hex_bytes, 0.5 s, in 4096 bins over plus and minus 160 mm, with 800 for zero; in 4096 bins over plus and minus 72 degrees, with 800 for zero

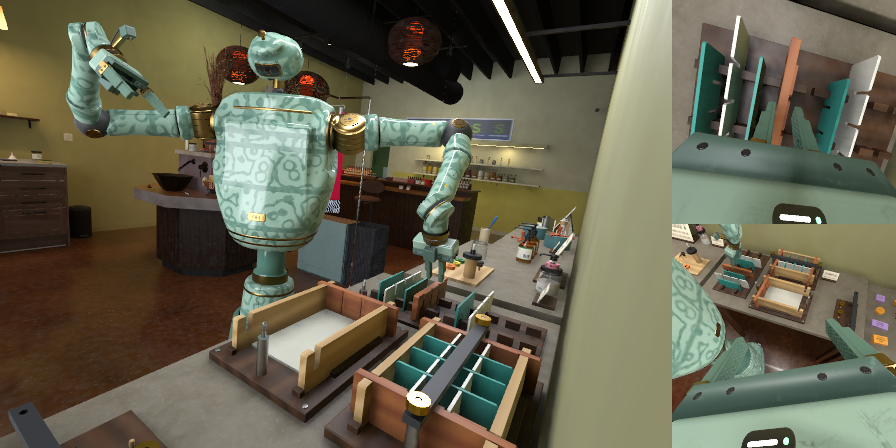R -438 -84 820, 75 62 -24, -15 -19 -97, 110. L 311 295 935, 23 92 31, 81 0 -59, 24. Base. Camera 1245, 2 18 98, 100 -10 0

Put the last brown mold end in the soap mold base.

80080080080080080000074480393F7FA7ED80BA85800800800
